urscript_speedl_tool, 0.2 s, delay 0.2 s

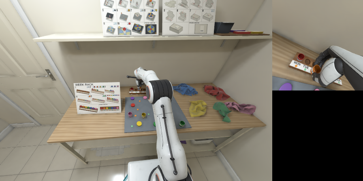R 35 632 831, 1 100 -1, 16 1 99, 29, tips 21 42 176, 33 91 178, 8 92 177, -15 60 79, -31 60 72. Base. Camera 736, 0 63 78, 100 0 0

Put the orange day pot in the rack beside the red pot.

speedl(in_tool([0.059, 0.074, 0.049, 0.00, -0.01, -0.05]), a=5)
rq_move(229)
set_thumb([0.000, 0.000, 0.000])
set_index([0.000, 0.000, 0.000])
set_middle([0.000, 0.000, 0.000])
set_ring([0.000, 0.000, 0.000])
set_little([0.000, 0.000, 0.000])
set_base([0.000, 0.000, 0.00])
